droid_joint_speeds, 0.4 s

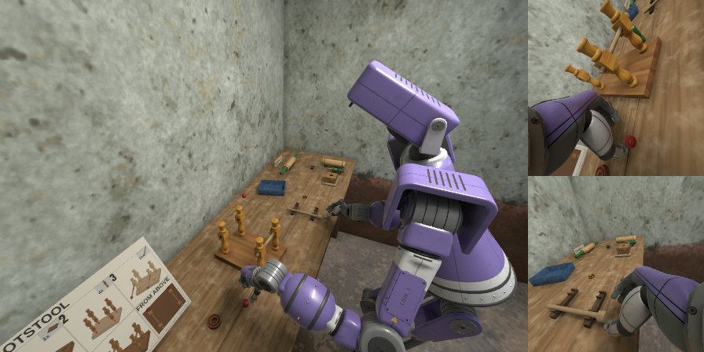R joints -4 13 -23 128 -52 -81 131, 348 -228 820, 70 0 -72, 1 -100 0, 41, tips 15 19 124, 23 74 126, 6 75 125, -10 40 66. L joints 26 34 1 103 44 -65 -42, 492 312 825, 20 22 -95, -75 67 0, 41, tips 16 -19 124, 24 -75 125, 6 -75 125, -10 -40 66. Torso joints 457. Base. Camera 191 734 1583, 41 -77 -50, -89 -45 -4

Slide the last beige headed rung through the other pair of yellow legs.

[0.13, -0.03, 0.03, -0.24, 0.04, 0.10, 0.06, 0.58, 0.000, 0.000, 0.000, 0.000, 0.000, 0.000, 0.000, 0.000, 0.000, 0.000, 0.000, 0.000, 0.00, 0.00, 0.00, 0.00, 0.00, 0.00, 0.00, 0.58, 0.000, 0.000, 0.000, 0.000, 0.000, 0.000, 0.000, 0.000, 0.000, 0.000, 0.000, 0.000, 0.000, 0.000, 0.000, 0.000]
